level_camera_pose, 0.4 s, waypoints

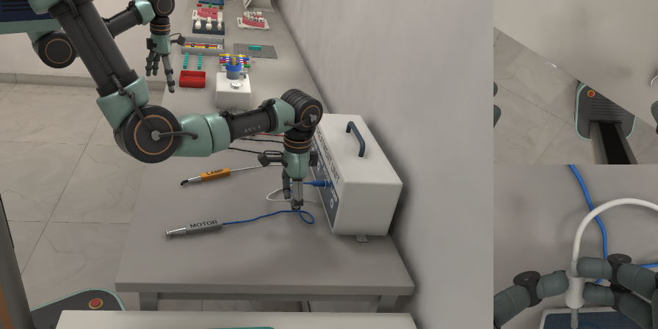R 155 601 817, 8 100 1, -7 0 100, 7, tips 0 -14 129, 12 9 130, -12 12 131. L -228 526 1320, 0 100 0, 56 0 -83, 126, tips 0 75 145, 12 -74 147, -12 -74 147. Base. Camera 655, 4 53 85, 100 -8 0
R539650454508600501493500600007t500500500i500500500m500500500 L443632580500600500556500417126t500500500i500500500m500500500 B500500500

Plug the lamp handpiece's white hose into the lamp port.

R542652454508600501487500599000t500514490i500489494m500486492
